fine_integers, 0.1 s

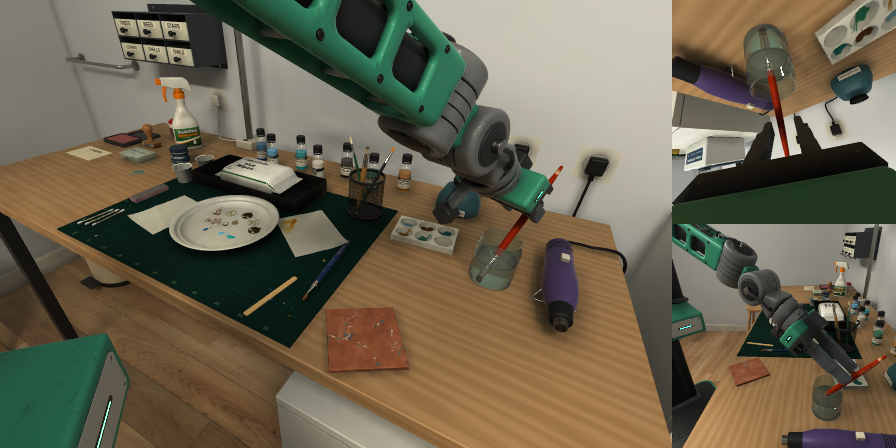R 768 285 137, 77 25 -59, -31 95 0, 35. Camera 327 -92 405, 25 81 -53, 96 -28 2
76811,28529,13682,-3485,21785,1780,3548

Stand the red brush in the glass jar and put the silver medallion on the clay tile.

76808,28522,13674,-3479,21777,1788,3548
